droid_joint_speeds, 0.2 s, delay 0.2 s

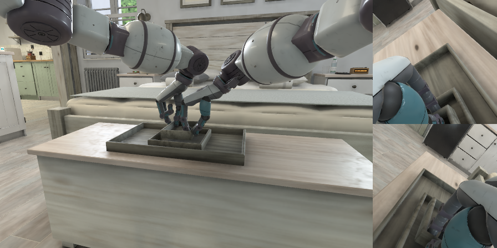R joints 98 31 -77 67 110 -56 -72, 833 -62 71, 1 13 -99, 1 99 13, 3, tips 22 46 153, 31 69 155, 6 70 154. L joints 104 3 -78 42 42 -99 130, 923 39 68, 0 -12 -99, 1 -99 12, 0, tips 22 -48 153, 26 -70 155, 9 -56 79. Torso joints 237. Camera 136 -235 280, 93 26 -25, 27 -96 -1

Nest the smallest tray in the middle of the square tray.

[-0.05, -0.03, 0.02, -0.07, -0.01, 0.01, -0.07, 1.00, 0.000, 0.000, 0.000, 0.000, 0.000, 0.000, 0.000, 0.000, 0.000, -0.03, -0.05, 0.00, -0.13, -0.03, 0.08, -0.03, 1.00, 0.000, 0.000, 0.000, 0.000, 0.000, 0.000, 0.000, 0.000, 0.000, 0.000]
